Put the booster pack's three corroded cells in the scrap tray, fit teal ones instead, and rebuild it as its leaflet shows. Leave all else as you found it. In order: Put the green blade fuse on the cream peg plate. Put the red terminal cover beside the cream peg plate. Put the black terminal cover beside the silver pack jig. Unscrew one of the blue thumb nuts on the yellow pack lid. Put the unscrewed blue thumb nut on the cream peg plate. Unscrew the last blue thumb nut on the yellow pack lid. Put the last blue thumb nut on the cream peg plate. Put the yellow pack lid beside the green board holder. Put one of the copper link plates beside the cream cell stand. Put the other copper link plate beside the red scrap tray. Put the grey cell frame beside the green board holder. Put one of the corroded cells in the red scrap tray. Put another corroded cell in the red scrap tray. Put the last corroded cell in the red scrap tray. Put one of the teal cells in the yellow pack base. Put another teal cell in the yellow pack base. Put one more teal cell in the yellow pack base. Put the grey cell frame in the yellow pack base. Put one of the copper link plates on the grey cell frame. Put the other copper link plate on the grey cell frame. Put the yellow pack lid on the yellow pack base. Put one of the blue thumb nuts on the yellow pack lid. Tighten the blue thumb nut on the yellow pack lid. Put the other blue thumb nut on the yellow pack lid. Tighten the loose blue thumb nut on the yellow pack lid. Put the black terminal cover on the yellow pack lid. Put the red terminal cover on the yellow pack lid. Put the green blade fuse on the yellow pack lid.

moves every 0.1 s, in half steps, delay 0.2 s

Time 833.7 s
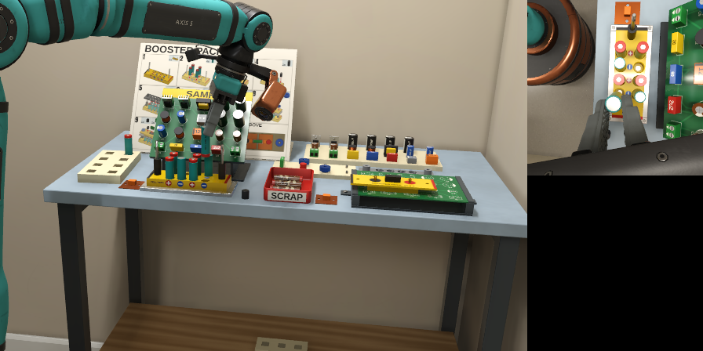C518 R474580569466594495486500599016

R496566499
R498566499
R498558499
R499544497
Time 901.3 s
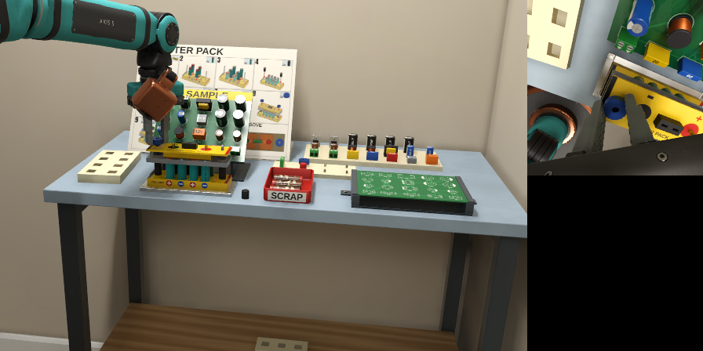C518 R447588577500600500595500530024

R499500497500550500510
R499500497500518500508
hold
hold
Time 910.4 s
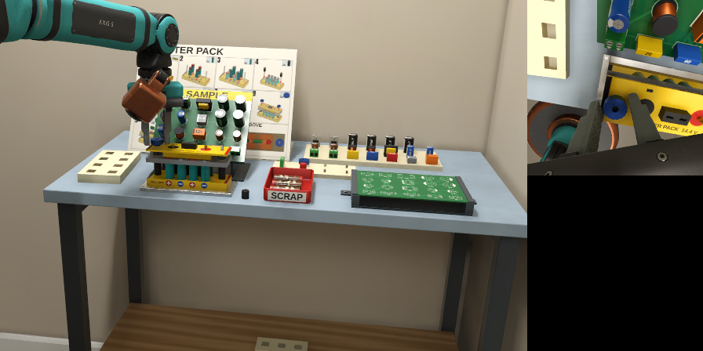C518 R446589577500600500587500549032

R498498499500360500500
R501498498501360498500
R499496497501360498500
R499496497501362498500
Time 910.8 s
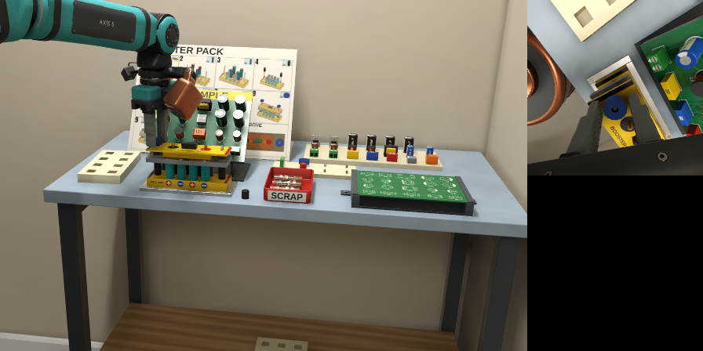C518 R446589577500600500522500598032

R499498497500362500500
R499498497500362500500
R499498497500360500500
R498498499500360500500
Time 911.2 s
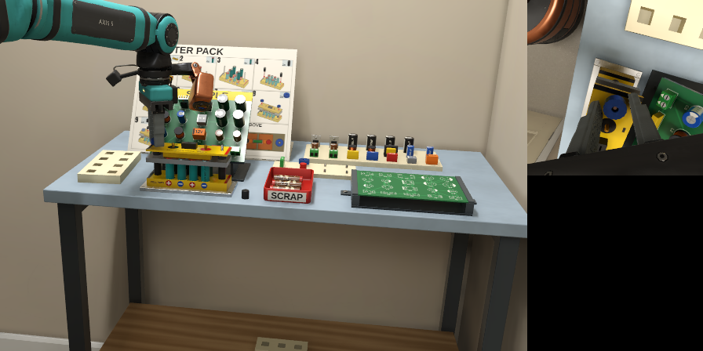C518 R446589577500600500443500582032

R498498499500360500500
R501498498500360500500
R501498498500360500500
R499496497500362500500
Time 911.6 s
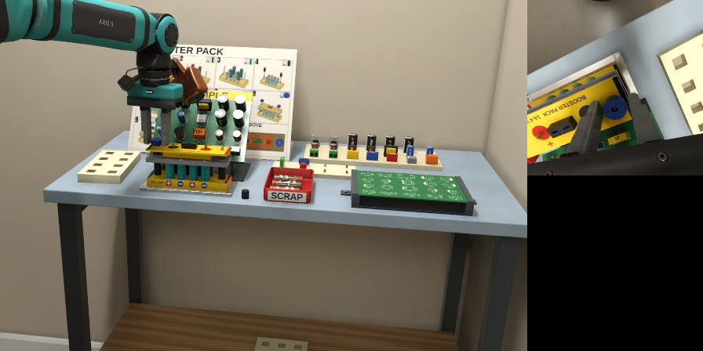C518 R446589577500600500400500502032

R499498497500362500500
R499498497500362500500
R499498497500360500500
R498498499500360500500
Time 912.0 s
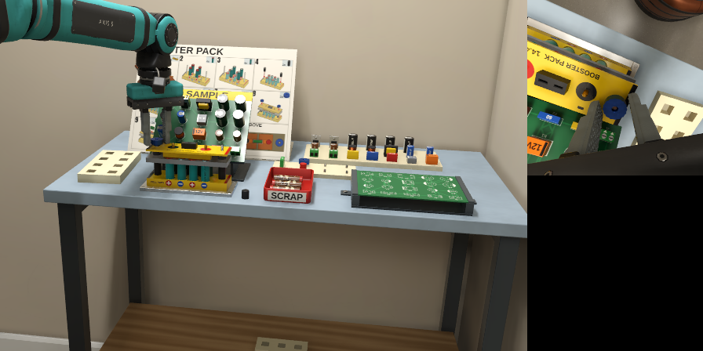C518 R446589577501600500423500436032

R498498499499360502500
R501498498499360502500
R501498498498360499500
R499496497500362500500
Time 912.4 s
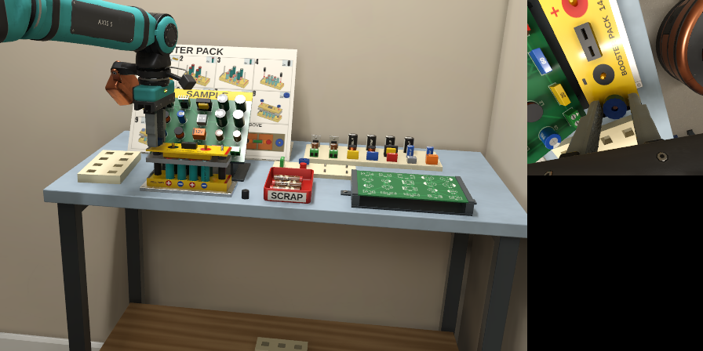C518 R446589577500600500496500400032

R498496499500368500500
R499498497500406500500
R501498498500450500489
R499498497499484497500
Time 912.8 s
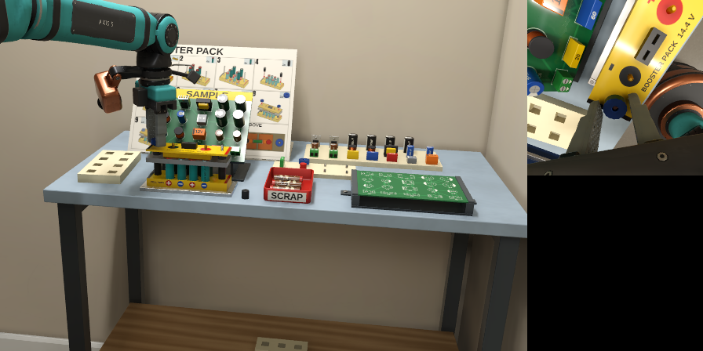C518 R446589577500600500570501428032

R498498499500496500500
R498498499500498500500
hold
R498498499500500500496
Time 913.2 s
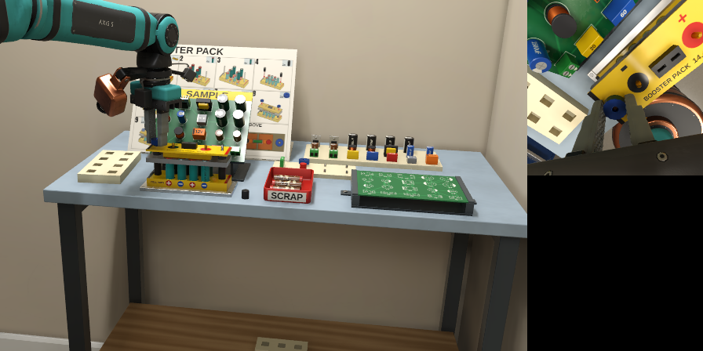C518 R446589577500600500579500439024

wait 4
R499498497500546500500
R499498497500592500500
R499498497500630500500
R499498497500638500500
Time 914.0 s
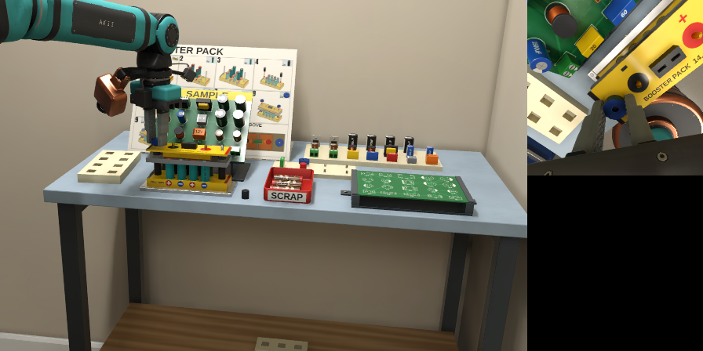C518 R446589577500600500571500430024

R499498497500638500500
R499498497500638500500
R499498497500640500500
R499496497500640500500
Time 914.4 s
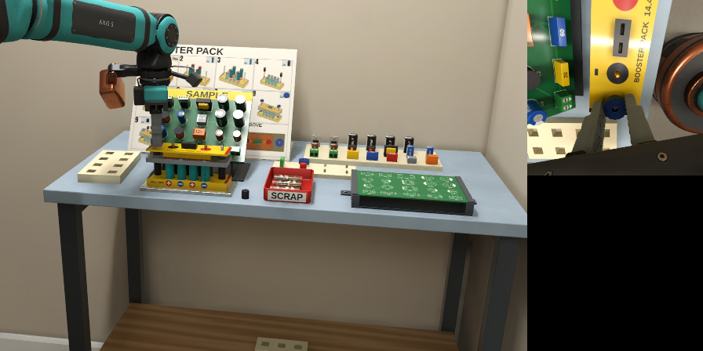C518 R446589577500600500498500400024

R498496499502640501500
R498496499502638501500
R498496499502640501500
R499496497500640500500
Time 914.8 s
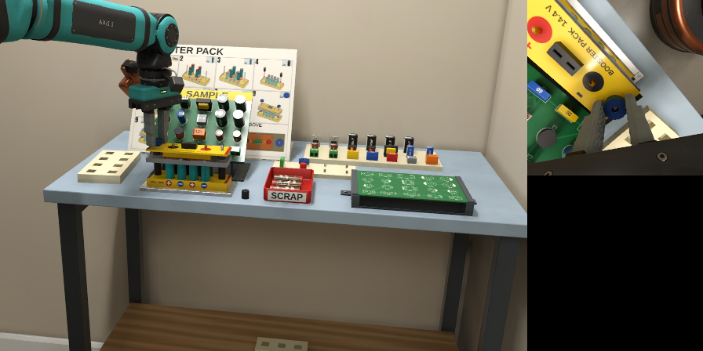C518 R446589577500600500425500434024

R499496497500640500500
R499496497500638500500
R499496497500640500500
R498496499500640500500
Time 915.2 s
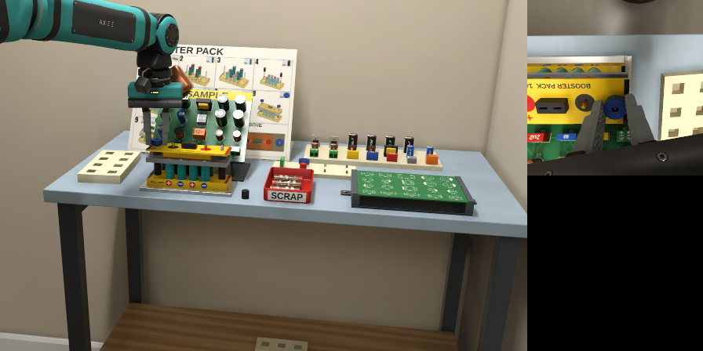C518 R446589577500600500401500511024

R498496499500640500500
R498496499500638500500
R499496497500638500500
R499496497500640500500
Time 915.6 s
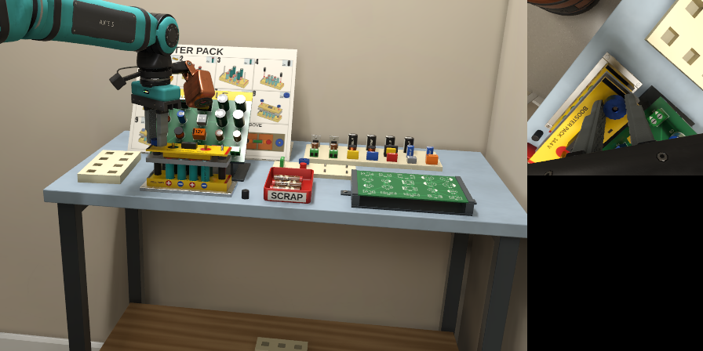C518 R446589577500600500450500587024

R499496497500640500500
R498496499500640500500
R498496499500640500500
R498496499500640500500
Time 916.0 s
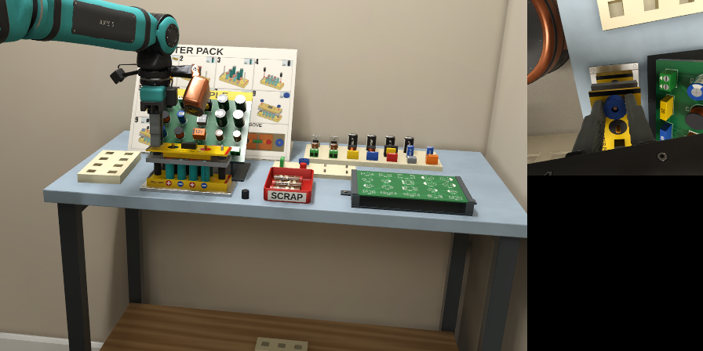C518 R446589577500600500520500598024

R499496497500640500500
R499496497500638500500
R499496497500638500500
R499496497500632500500
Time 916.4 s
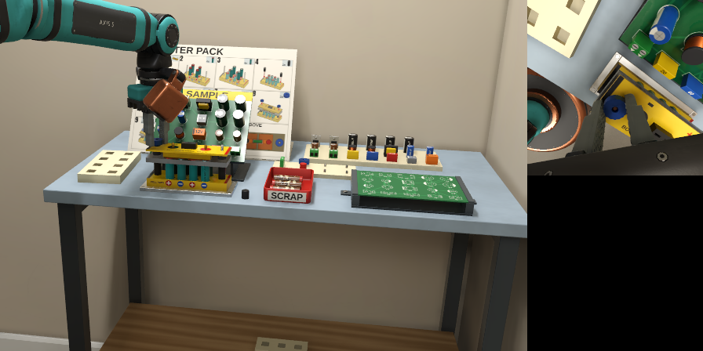C518 R446589577500600500586500551024

R499496497500596500500
R499498497500552500510
R499498497500518500508
hold
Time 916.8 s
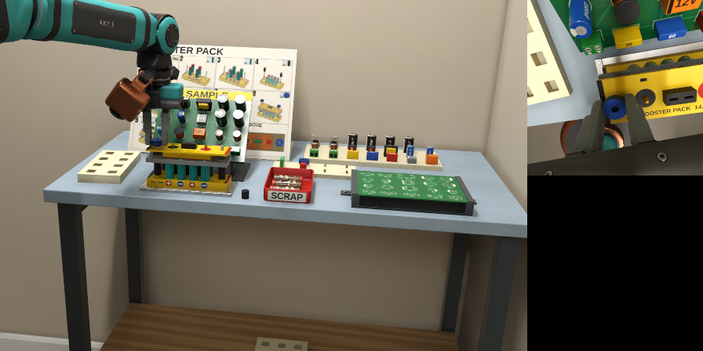C518 R446589577500600500599500483025

hold
hold
hold
hold
R498498499501454498500
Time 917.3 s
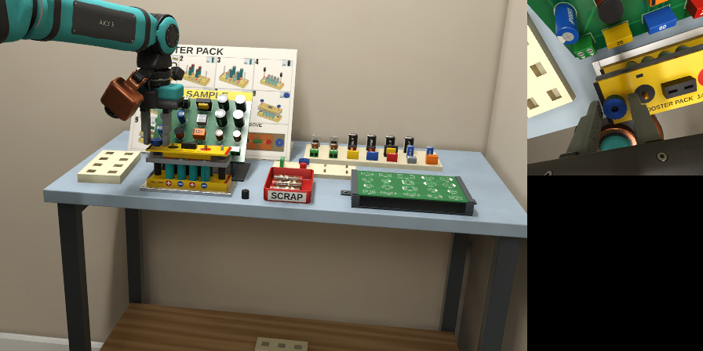C518 R446589576500600500598500479032

R498498499501408498500
R498496499500370500500
R499496497500362500500
R501498498500360500500
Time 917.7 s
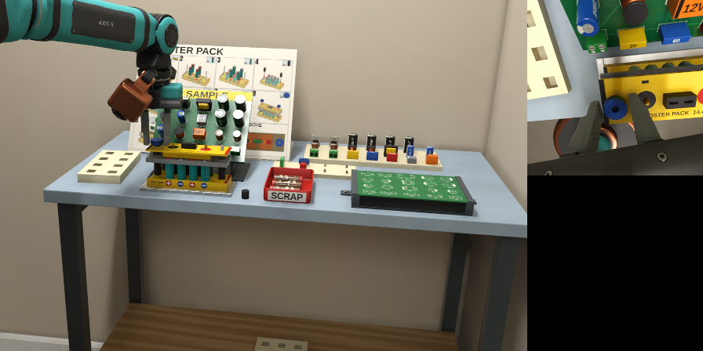C518 R446589577500600500598500521032

R499498497501360498500
R499498497501360498500
R499498497501362498500
R499498497500362500500
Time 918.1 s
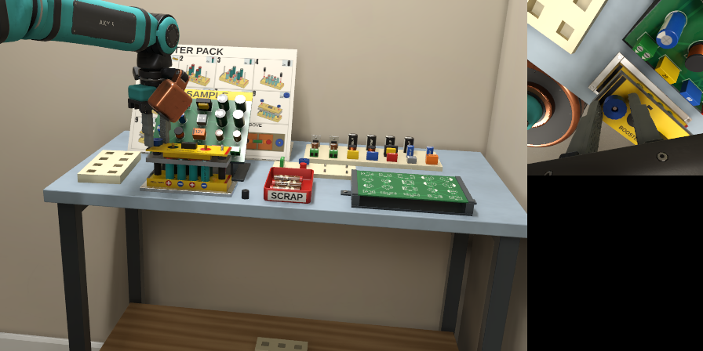C518 R446589577500600500551500586032

R499498497500362500500
R498498499500360500500
R498496499501360498500
R498496499501360498500
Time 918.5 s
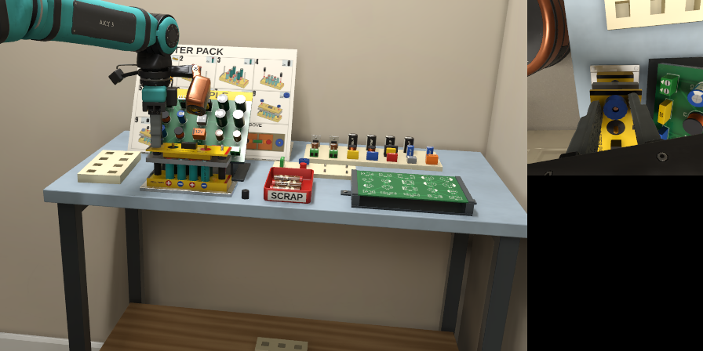C518 R446589576500600500471500596032

R499498497501360498500
R501498498500362500500
R501498498500362500500
R501498498500362500500
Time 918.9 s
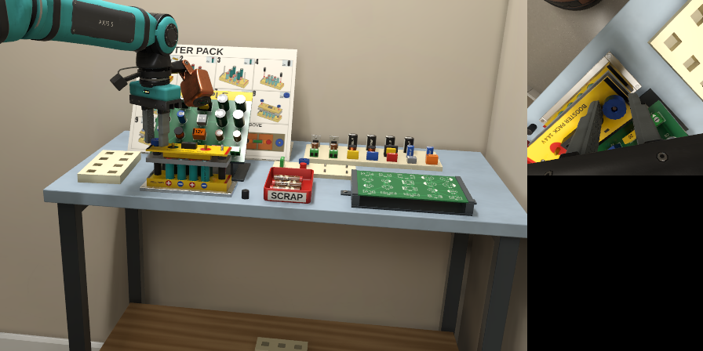C518 R446589577500600500410500543032

R499498497500360500500
R499498497500360500500
R499498497500360500500
R499498497500360500500
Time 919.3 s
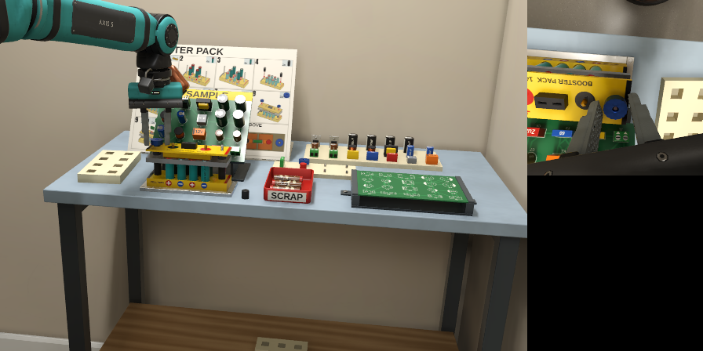C518 R446589577501600500407500462032

R499498497500360500500
R498498499500360500500
R498498499500362500500
R498498499498362499500
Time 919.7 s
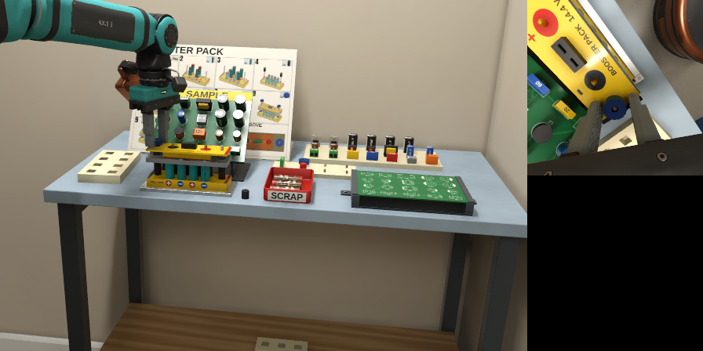C518 R446589577501600501466501406032

R499496497498362499500
R501496498498360499500
R501498498500368500500
R499498497500406500500
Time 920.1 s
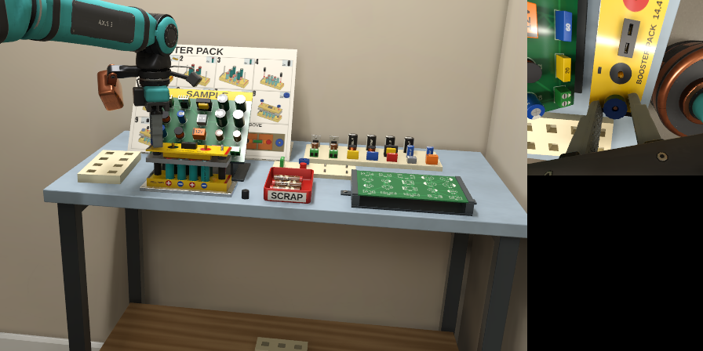C518 R446589577500600500546500411032

R499498497500450500489
R499498497498482499500
hold
hold
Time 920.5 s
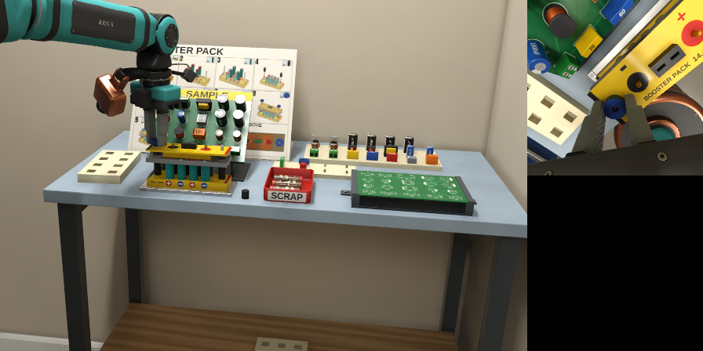C518 R446589576500600500579500439024

R498498499500500500496
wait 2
R498498499500546500500
R498498499500592500500
R499498497500630500500
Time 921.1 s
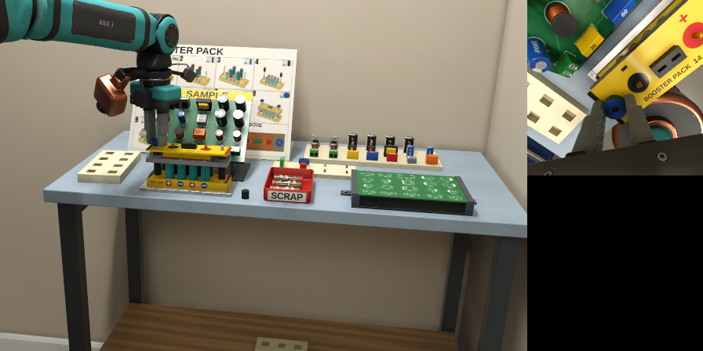C518 R446589577500600500576500436024

R499498497500638500500
R499498497500638500500
R499498497500638500500
R499498497500640500500
